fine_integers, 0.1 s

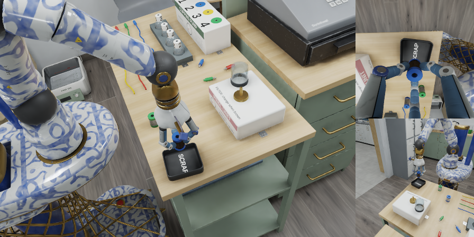R 380 -177 965, 0 0 -100, -85 53 0, 26, tips 0 -21 146, 18 11 146, -18 10 146. Base. Camera 283 -675 1608, 14 66 -74, 92 -37 -15
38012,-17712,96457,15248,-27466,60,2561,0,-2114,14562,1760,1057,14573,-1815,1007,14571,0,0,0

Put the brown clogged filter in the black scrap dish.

37366,-17992,93135,15128,-27532,59,1102,0,-694,13946,-98,107,13575,-70,-138,13568,-5,9,1
